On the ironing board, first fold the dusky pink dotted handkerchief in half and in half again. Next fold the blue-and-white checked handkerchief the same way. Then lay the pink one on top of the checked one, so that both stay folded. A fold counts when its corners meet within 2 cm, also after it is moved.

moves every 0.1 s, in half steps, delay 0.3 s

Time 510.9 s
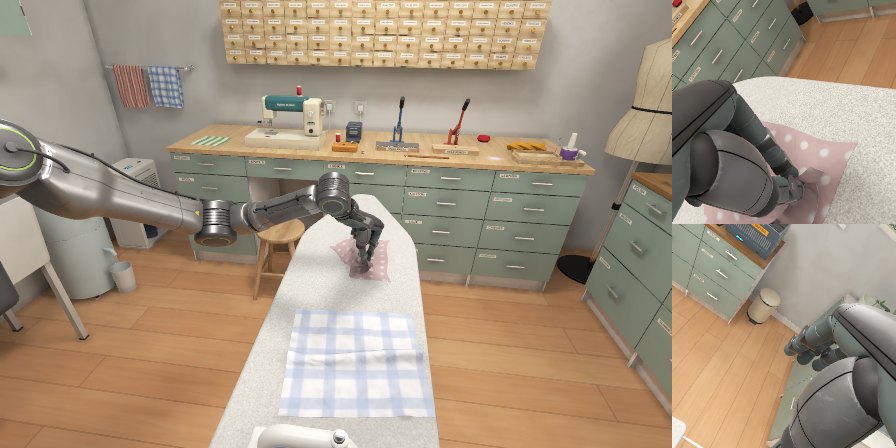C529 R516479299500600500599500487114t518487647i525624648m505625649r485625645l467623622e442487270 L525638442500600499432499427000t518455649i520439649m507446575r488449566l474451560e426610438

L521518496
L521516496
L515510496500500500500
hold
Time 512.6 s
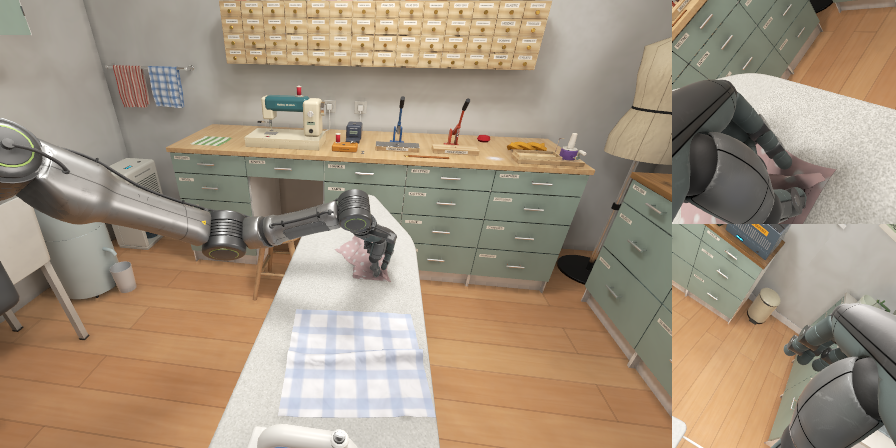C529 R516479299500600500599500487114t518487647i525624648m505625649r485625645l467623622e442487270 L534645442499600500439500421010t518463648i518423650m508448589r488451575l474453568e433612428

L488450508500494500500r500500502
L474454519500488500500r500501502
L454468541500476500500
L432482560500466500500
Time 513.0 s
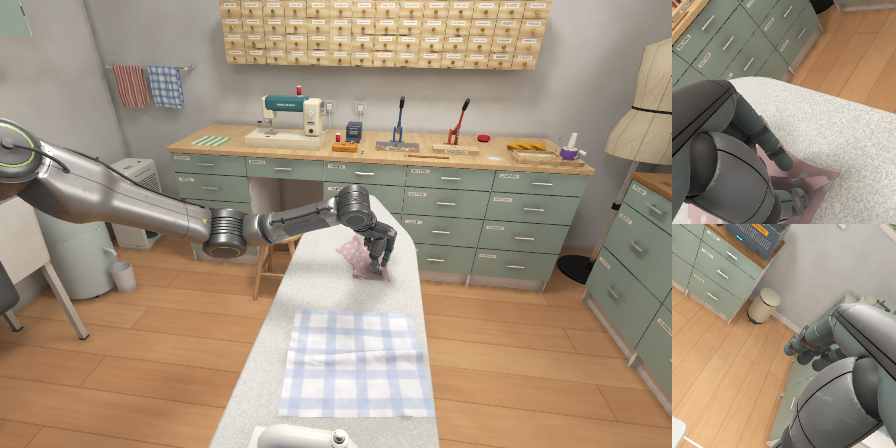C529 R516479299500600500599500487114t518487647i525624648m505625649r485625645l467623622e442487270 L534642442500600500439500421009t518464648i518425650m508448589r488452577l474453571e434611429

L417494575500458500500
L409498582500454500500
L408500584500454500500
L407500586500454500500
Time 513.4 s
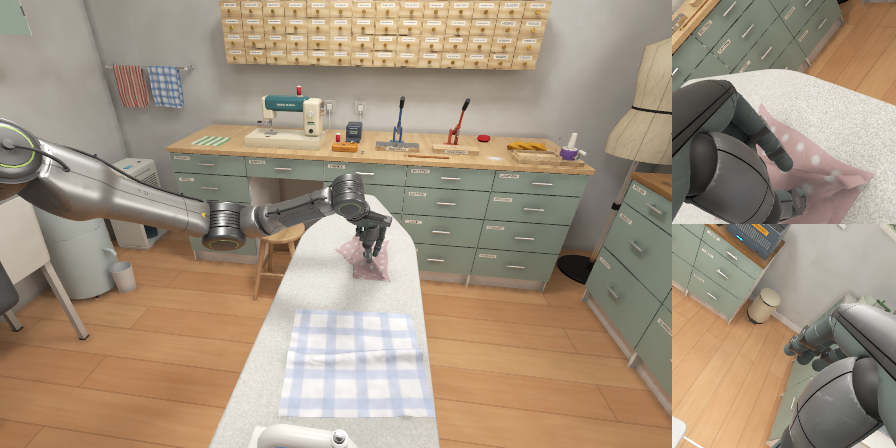C529 R516479299500600500599500487114t518487647i525624648m505625649r485625645l467623622e442487270 L527637448500600500450500414009t518464648i518426650m508448589r488453579l474453571e432609434

L410500585500454500500
L413500582501456503500
L426500568501462503500
L440498552501470503500
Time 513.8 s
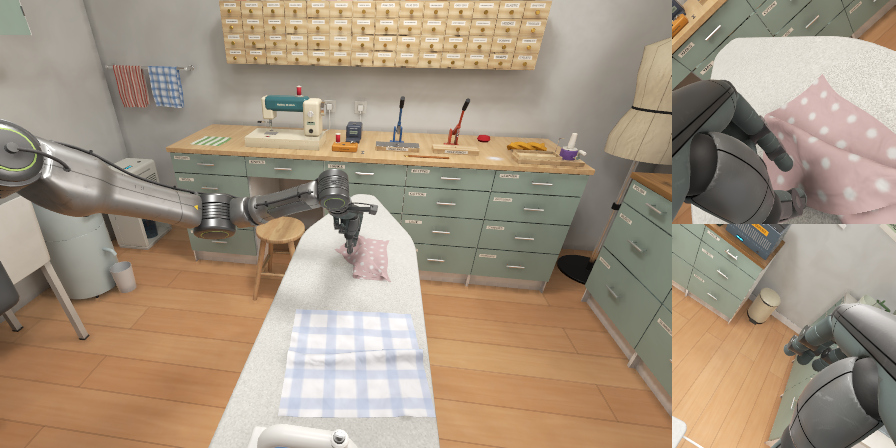C529 R516479299500600500599500487114t518487647i525624648m505625649r485625645l467623622e442487270 L513638461501600500472500404009t518464648i518426650m508448589r488453579l474453571e423607444

L461498533
L478496514500490500500
L491496505
hold
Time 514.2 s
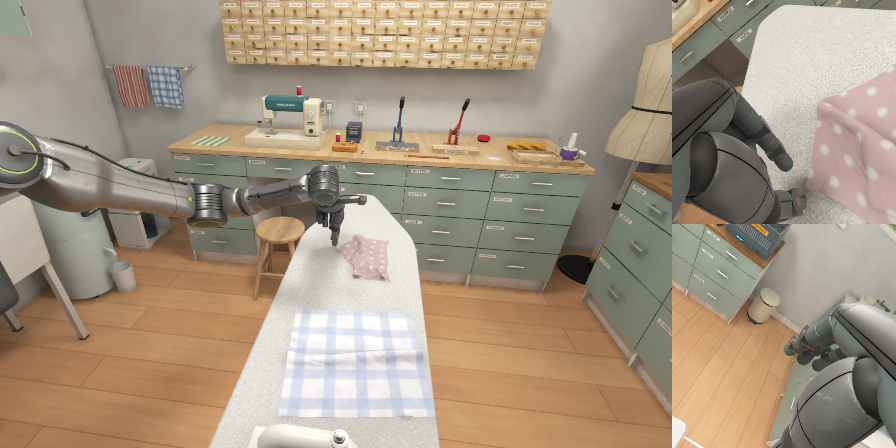C529 R516479299500600500599500487114t518487647i525624648m505625649r485625645l467623622e442487270 L502638472500600500492500400009t518464648i518426650m508448589r488453579l474453571e415604452

hold
L513504495i500499500
L530512491t500504500i500495500
L547522488500498500500t500507500i500492500
L553524489
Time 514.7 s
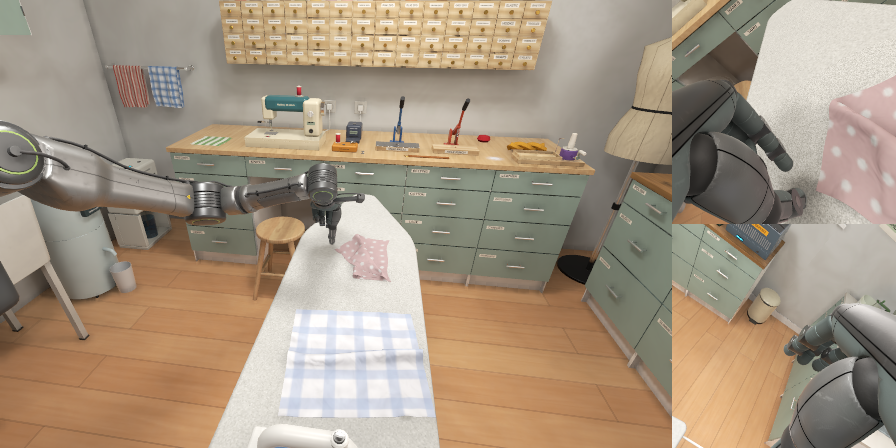C529 R516479299500600500599500487114t518487647i525624648m505625649r485625645l467623622e442487270 L500638473500600500495500400009t518464648i518426650m508448589r488453579l474453571e414603453

L546526490
L532524492
L515526496
L503524497
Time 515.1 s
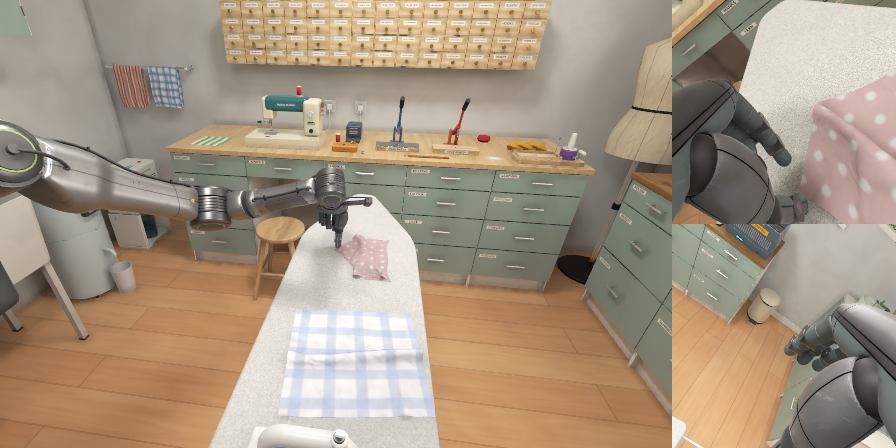C529 R516479299500600500599500487114t518487647i525624648m505625649r485625645l467623622e442487270 L506641472499600499496499400018t518470648i518419650m508448589r488453579l474453571e420605448

L498518499
hold
Li499500500
hold
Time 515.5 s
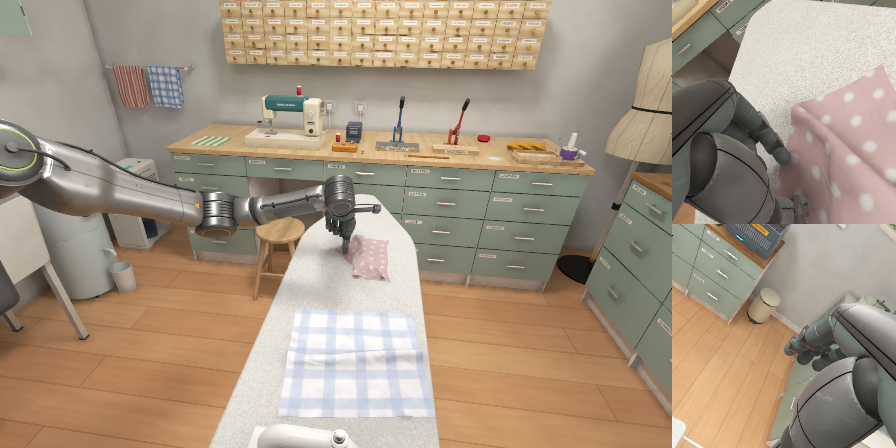C529 R516479299500600500599500487114t518487647i525624648m505625649r485625645l467623622e442488270 L510645472499600500496500400020t518470648i518418650m508448589r488453579l474453571e423606444

hold
L496504498
Lt501498500i500503500
L495504496t500495500i500506500
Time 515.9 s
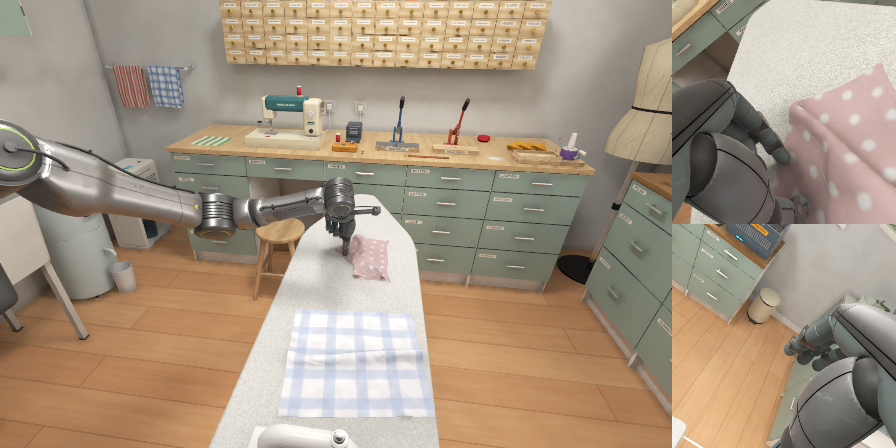C529 R516479299500600500599500487114t518487647i525624648m505625649r485625645l467623622e442487270 L510646472500600500496500400020t518471648i518418649m508448589r488453579l474453571e423607443

L497506492502500501500
L496506489t500495500i500507500
L497506488t500495500i501508499
L496506489i501509499
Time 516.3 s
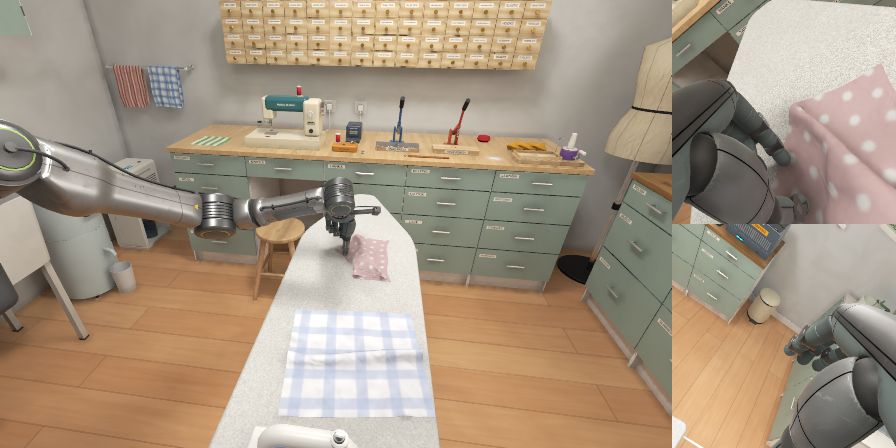C529 R516479299500600500599500487114t518487647i525624648m505625649r485625645l467623622e442487270 L511646472500600501496501400016t518468648i518419650m508448589r488453579l474453571e423607443

L496506489t500495500i501509499
L495506491500498500500t501496500i501506500
L495506491t501496500i501506500
L495506491t501496500i501506500
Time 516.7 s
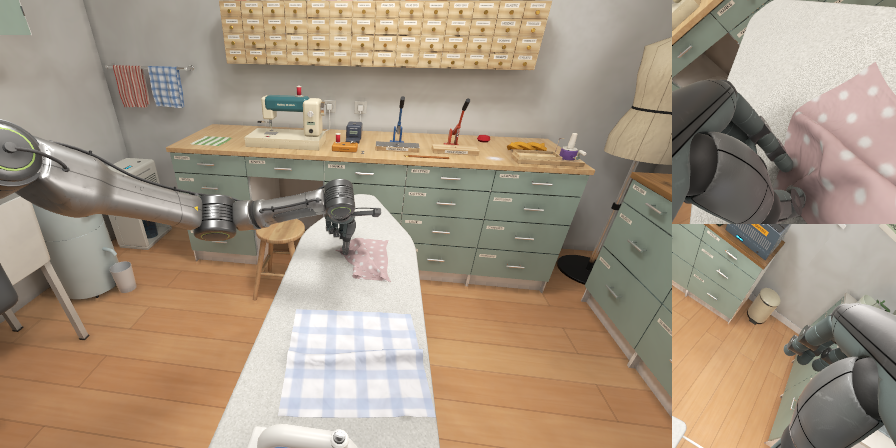C529 R516479299500600500599500487114t518487647i525624648m505625649r485625645l467623622e442487270 L511646470500600501496501400006t517462648i518428649m508448589r488453579l474453571e424608442

L496506489t501495500i501508499
L495508487t500495500i501509499
L495508487t500495500i501509498
L495506487t499495500i501508498
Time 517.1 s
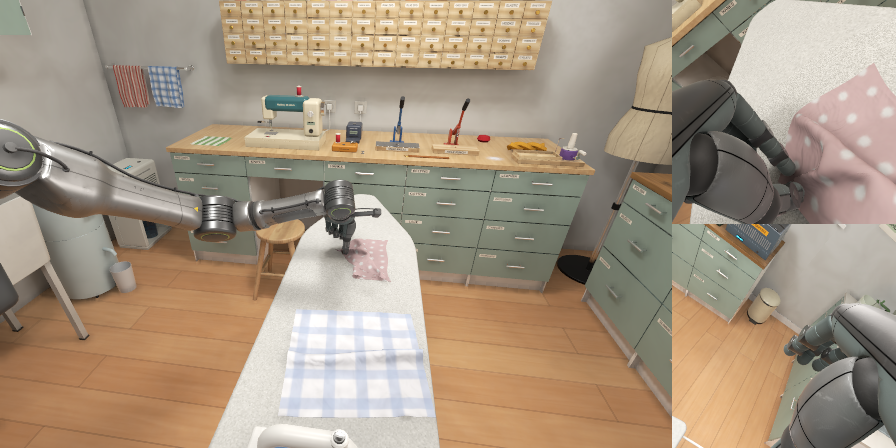C529 R516479299500600500599500487114t518487647i525624648m505625649r485625645l467623622e442487270 L511646470500600502496502400000t518457648i519431651m508448589r488453579l474453571e424608442

L496506489t500496500i501504499
Lt500495500i501503499
Lt500494500
L496504494t500496499i501509498m500500499r500500499
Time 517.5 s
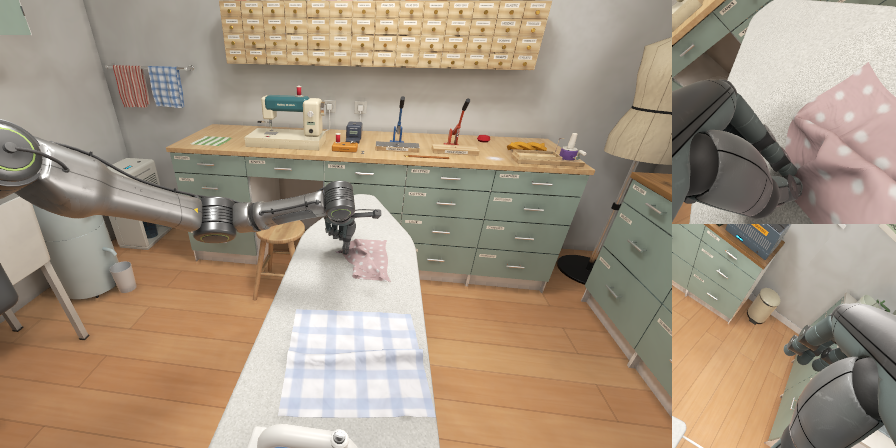C529 R516479299500600500599500487114t518487647i525624648m505625649r485625645l467623622e442487270 L510646468500600502496502400000t518451648i519435650m507448589r488453579l474453571e424609442

L496500494t500492496i502515495m500500497r500499497l501500498
L499494493t501487494i503521493m500500496r500500496l501499497
L503486488t501485494m500500496r500500496
L507476484m500500496r500500497l501500497
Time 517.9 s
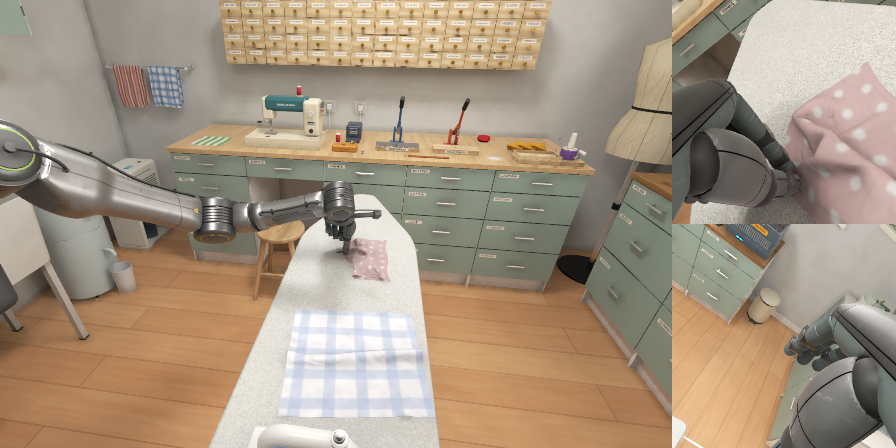C529 R516479299500600500599500487114t518487647i525624648m505625649r485625645l467623622e442487270 L510646468500600502496502400000t518449649i519433651m508448588r488452578l474453571e424609441

L509468480m500500496r500500497l500500497
L511464481m500500496r500500497
L511466481m500500496r500499497l500499497
L506476487m500500496r500499497
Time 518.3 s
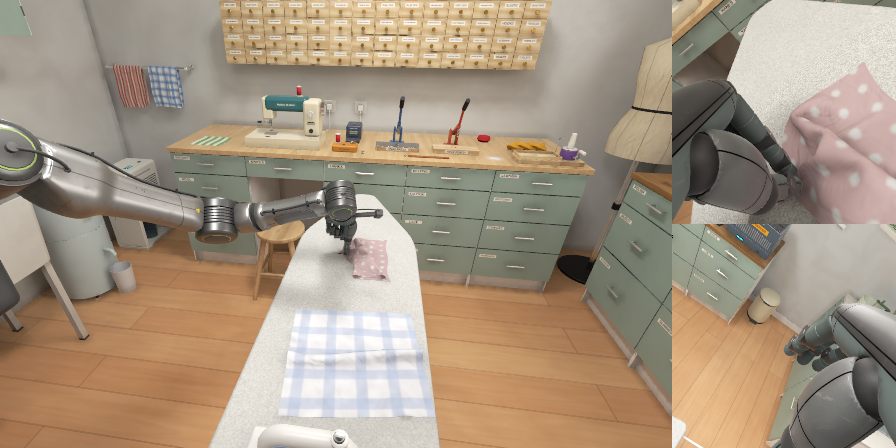C529 R516479300500600500599500487114t518487647i525624648m505625649r485625645l467623622e442487270 L511645466500600501496501400000t518451649i519436650m508448583r489452574l475452567e425609441

Lm500500497r500499497l500499497
L500492496m500499497r499499497
Ll500499498
Lm500499498r499498499
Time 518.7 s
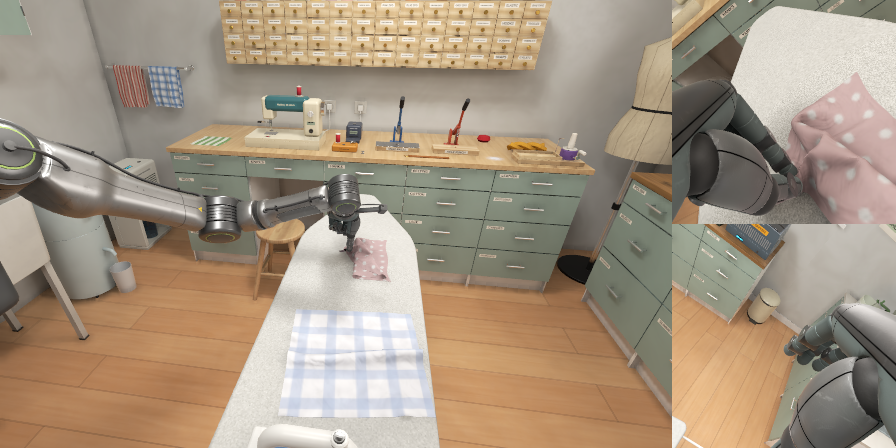C529 R516479299500600500599500487114t518487647i525624648m505625649r485625645l467623622e442487270 L513640464500600501496501400000t518451649i519436650m508448577r489452570l475451563e427607440

Lm500499499r500498499
hold
hold
L504494502502514501500
L510492502505526502500
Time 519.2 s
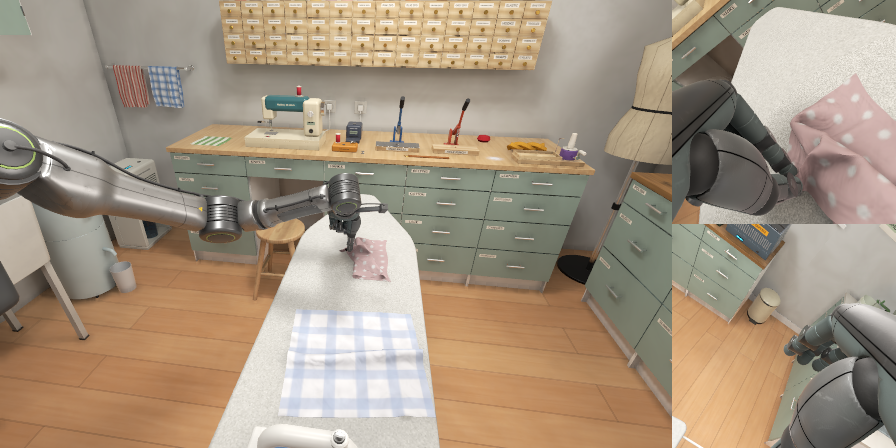C529 R516479299500600500599500487114t518487647i525624648m505625649r485625645l467623622e442487270 L513640464500600501496501400000t518451649i519436650m508446574r488449567l474450561e428607439

L515488505509540504500
L520486504509546504500
L522486505511550505500
L523488508511550505500
L523490508511552505500
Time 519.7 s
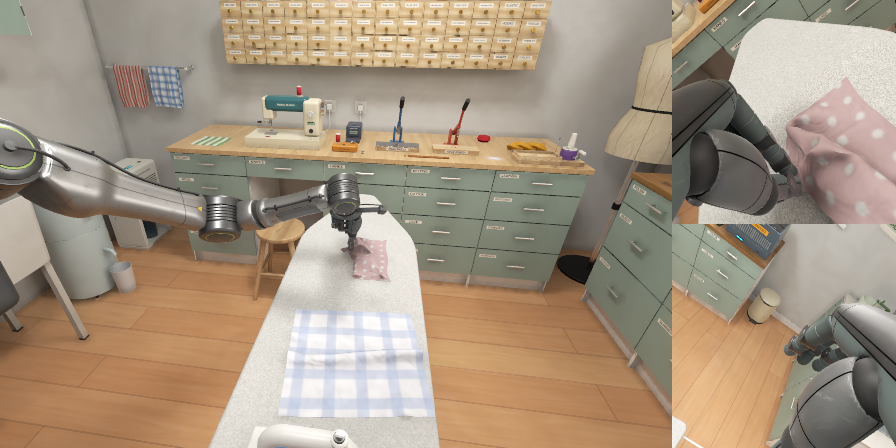C529 R516479299500600500599500487114t518487647i525624648m505625649r485625645l467623622e442487270 L515639464499600503486503401000t518451649i519436650m508446574r488449567l474450561e427607440

L524490506511552505500
L522490505509552504500
L518490504511550505500
L514492504512550503500
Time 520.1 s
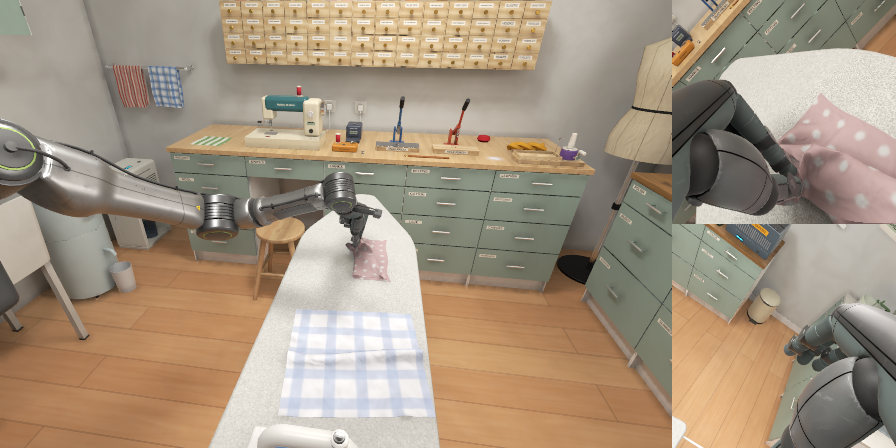C529 R516479299500600500599500487114t518487647i525624648m505625649r485625645l467623622e442487270 L518638466497599510460508409000t518451649i519436650m508446574r488449567l474450561e425607442

L512496503512550503500
L512496503512552503500
L514496504511552505500
L514496504511552505500
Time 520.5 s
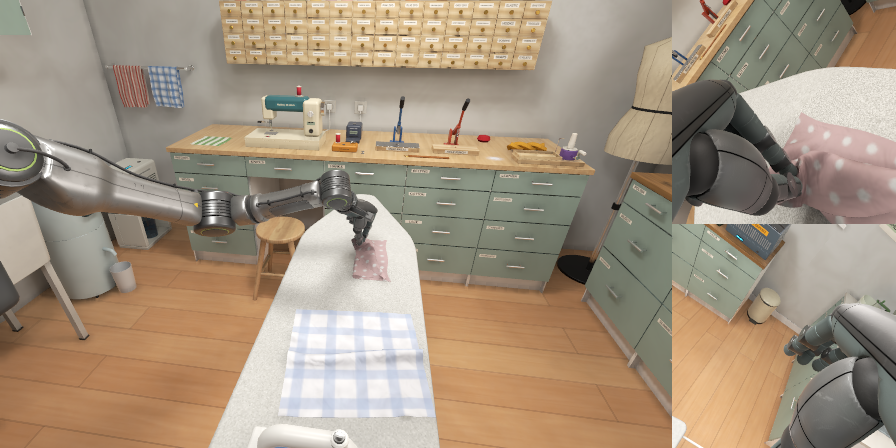C529 R516479299500600500599500487114t518487647i525624648m505625649r485625645l467623622e442487270 L522637467497599516436511424000t518451649i519436650m508446574r488449567l474450561e422606445

L514496502509550504500
L514496504510550502500
L514498504510550502500
L512498503511552505500
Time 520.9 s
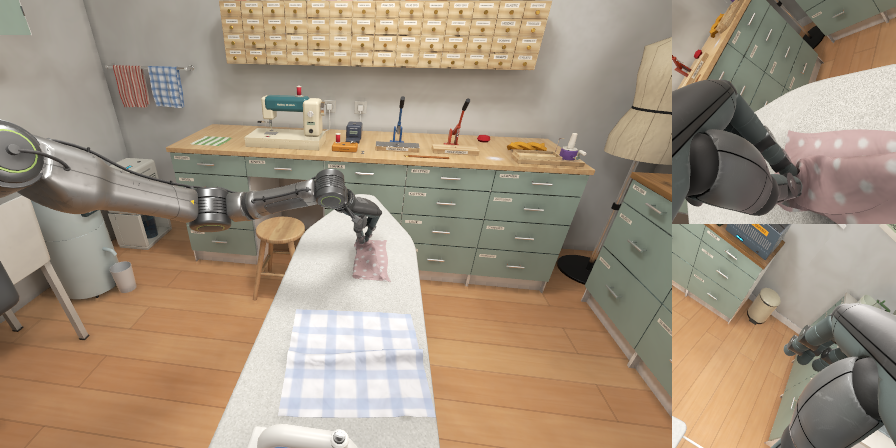C529 R516479299500600500599500487114t518487647i525624648m505625649r485625645l467623622e442487270 L524637468500597523418512445000t518451649i519436650m508446574r488449567l474450561e418605449

L512498503511552505500
L512496503511552505500
L512498503512550503500
L514500502512550503500
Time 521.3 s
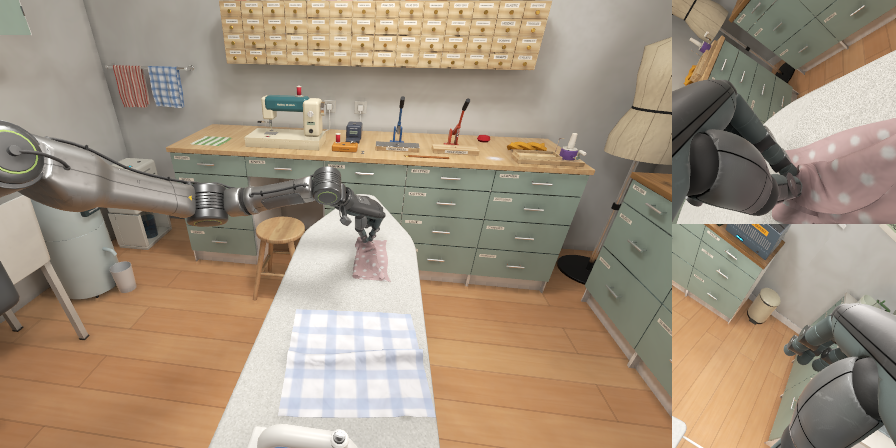C529 R516479299500600500599500487114t518487647i525624648m505625649r485625645l467623622e442487270 L527637469504596528405512470000t518451649i519436650m508446574r488449567l474450561e415603452

L516500503512550503500
L519500502511552505500
L519500502511552505500
L520502500511552505500
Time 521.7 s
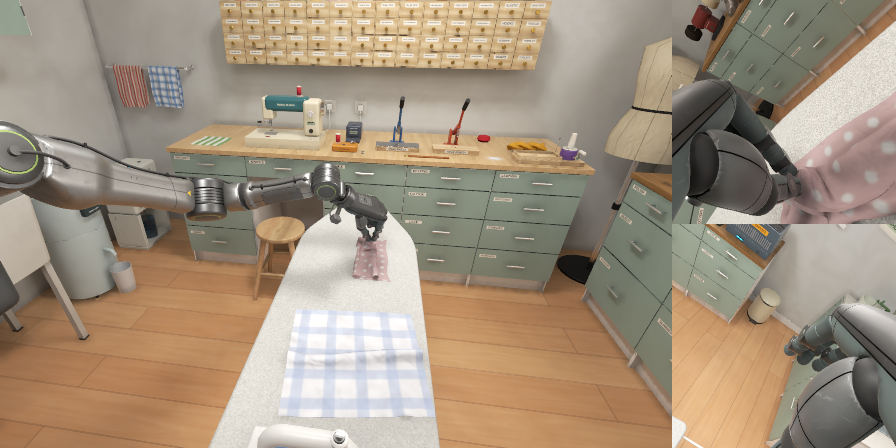C529 R516479299500600500599500487114t518487647i525624648m505625649r485625645l467623622e442487270 L530637470509594532401511498000t518451649i519436650m508446574r488449567l474450561e414600455

L519502502511550505500
L517502501511550505500
L516502503511550505500
L515508506509548504500
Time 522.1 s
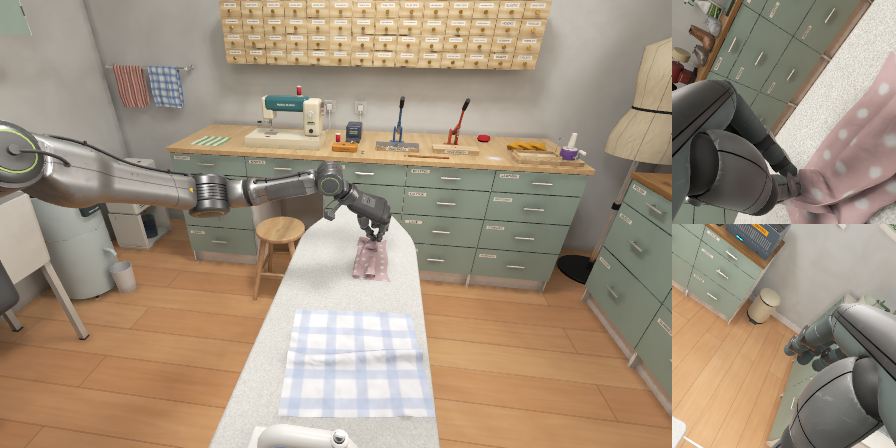C529 R516479299500600500599500487114t518487647i525624648m505625649r485625645l467623622e442488270 L533638471515593534404507526000t517451649i519436650m508446574r488449567l474450561e417598455

L512510512508542501500
L506518522506528501500
L500522530
L494522532502506501500
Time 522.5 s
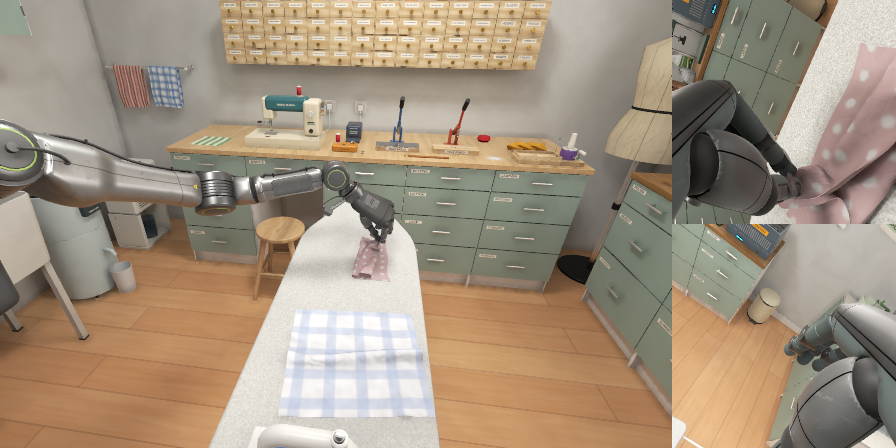C529 R516479299500600500599500487114t518487647i525624648m505625649r485625645l467623622e443488270 L537639472522591534414502550000t517452649i519436650m508446574r488449567l474450561e421595454

L495520531
L495516526
L497516523
L496510514
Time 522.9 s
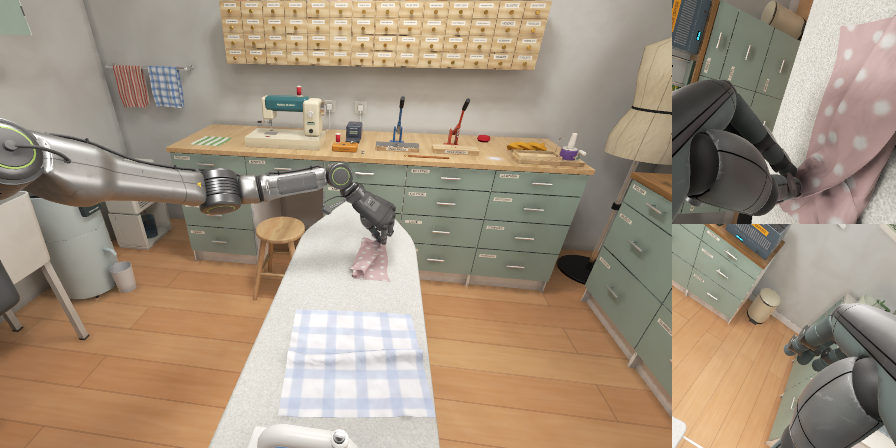C529 R516479299500600500599500487114t518487647i525624648m505625649r485625645l467623622e443488270 L538643476526591534420500561000t517452649i519436650m508446574r488449567l474450561e425593452

L497504507
hold
hold
hold
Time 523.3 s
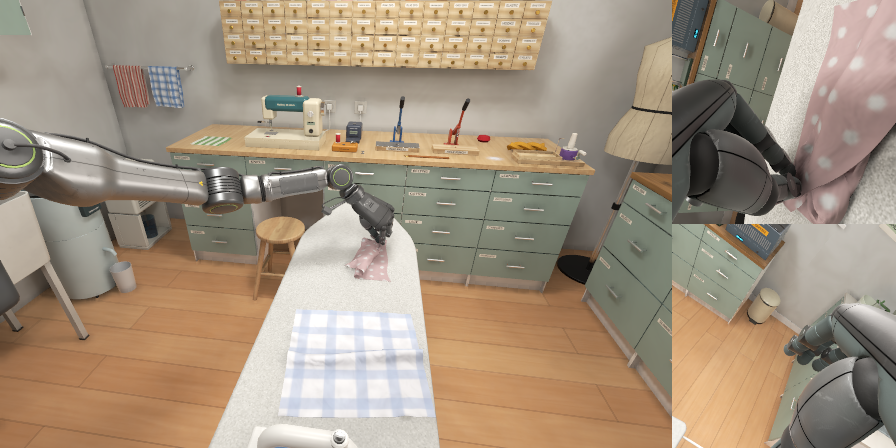C529 R516479299500600500599500487114t518487647i525624648m505625649r485625645l467623622e443488270 L538646480525591533421500561000t517452649i519436650m508446574r488449567l474450561e427592451

hold
hold
hold
L497494497
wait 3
L496492498496486500500
L495490496492472503500
L495488496489460506500
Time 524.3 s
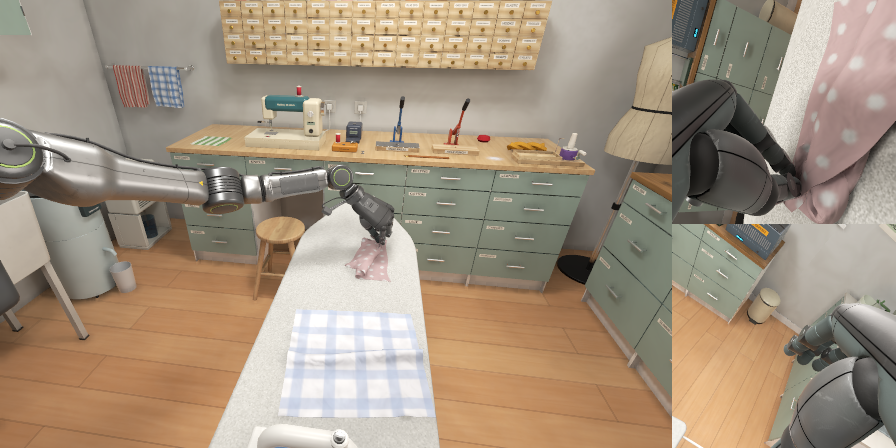C529 R516479299500600500599500487114t518487647i525624648m505625649r485625645l467623622e442488270 L538646480525591534421500561000t517452649i519436650m508446574r488449567l474450561e427592451

L495488496487456505500
L497488497487454505500
L497488497487454505500
L497488497487452505500
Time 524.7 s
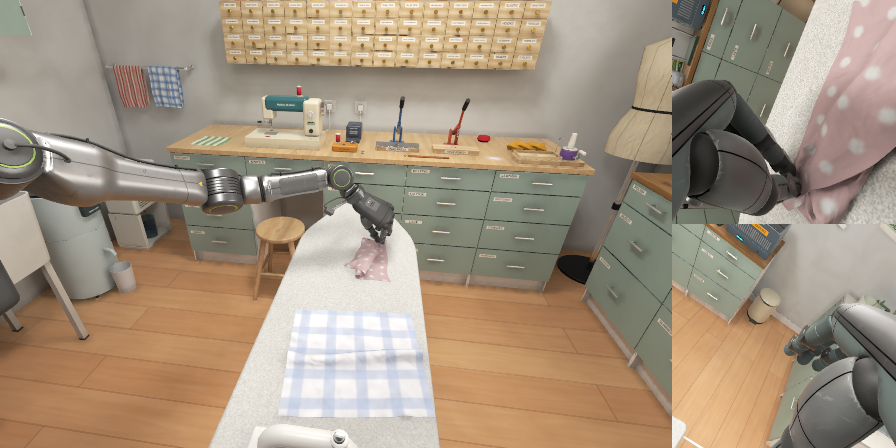C529 R516479299500600500599500487114t518487647i525624648m505625649r485625645l467623622e442488270 L537645480519593533413500549000t517452649i519436650m508446574r488449567l474450561e426593451

L497488497487452505500
L496490498486452502500
L498490499487452501500
L498492499487452499500
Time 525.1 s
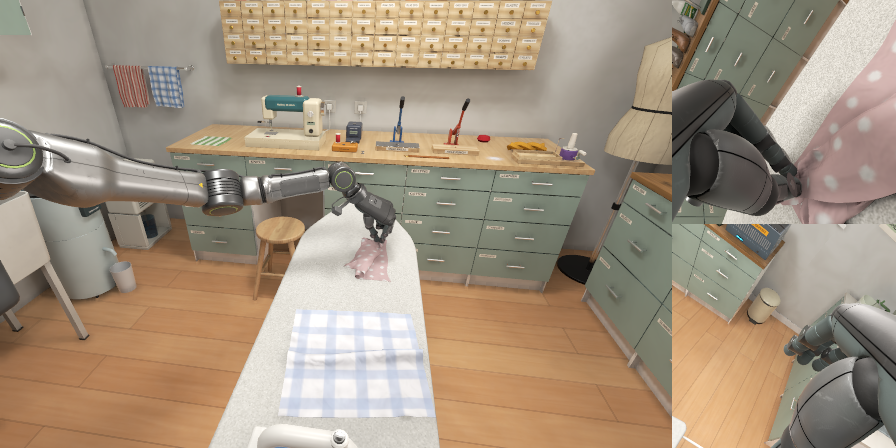C529 R516479299500600500599500487114t518487647i525624648m505625649r485625645l467623622e442488270 L537644480508595529403501526000t517451649i519436650m508446574r488449567l474450561e426593451

L498494499488452497500
L498496499489452495500
L498496499489452495500
L497496501489452495500
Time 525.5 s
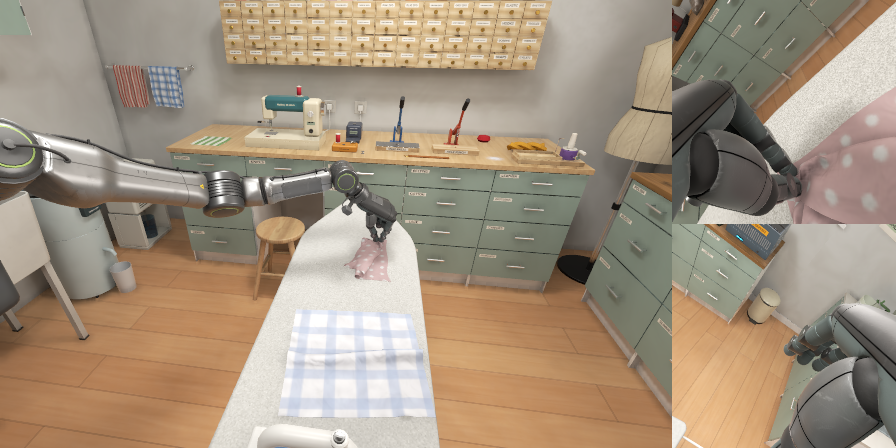C529 R516479299500600500599500487114t518487647i525624648m505625649r485625645l467623622e442488270 L537643480501597523400501500000t518451649i519436650m508446574r488449567l474450561e427594450

L497496501489452495500
L497496501489452495500
L497496501489452495500
L497494501489452495500
